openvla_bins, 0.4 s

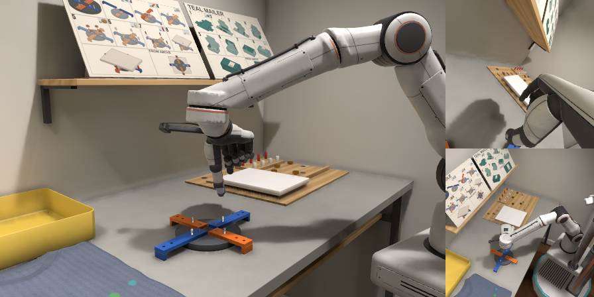R 8 80 983, 10 88 46, 25 -47 85, 54, tips 22 15 177, 22 119 178, 9 62 105, -14 57 94, -30 56 84. Base. Camera 358, 0 -98 -18

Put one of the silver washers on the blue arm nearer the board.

120 118 182 132 98 121 73 128 133 121 128 120 119 128 128 128 128 128 128 128 128 128 128 128 128
